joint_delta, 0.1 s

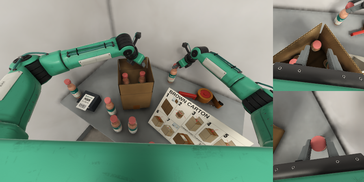R joints 56 38 -60 68 74 -57 -22, 776 -273 179, 39 35 -85, 67 -74 0, 37. L joints 74 26 -81 98 58 -67 35, 657 -4 307, 41 -33 -85, -62 -79 0, 46. Torso joints 765. Base. Head 2 55. Camera 129 1 784, 56 2 -83, 3 -100 0

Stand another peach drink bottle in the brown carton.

R503503501508498495506490 L508501505506508491501500 B500500500 E501500
